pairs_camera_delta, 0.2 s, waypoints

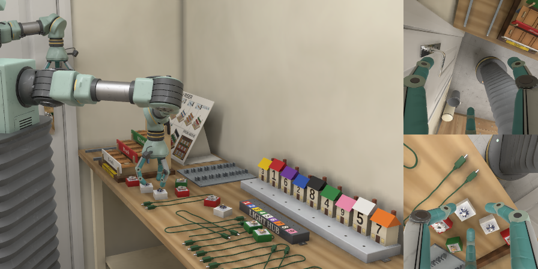R -165 161 1856, -4 97 23, -71 -19 68, 62, tips 0 -39 146, 34 19 147, -34 19 147. L -605 -222 2229, -1 97 24, 97 6 -23, 142, tips 0 82 147, 71 -41 147, -71 -41 147. Base. Camera 666, 1 -97 -24

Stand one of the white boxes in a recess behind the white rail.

R: position x=+3 y=+6 z=+2 rotation rx=+0.0 ry=+0.0 rz=-0.1 grip=+1 thumb thumb_x=+0 thumb_y=+1 thumb_z=+0 index index_x=+0 index_y=+0 index_z=+0 middle middle_x=+0 middle_y=+0 middle_z=+0 | L: position x=+0 y=+0 z=+0 rotation rx=+0.0 ry=+0.0 rz=-0.1 | base forward=+0 left=+0 turn_left=+0.0
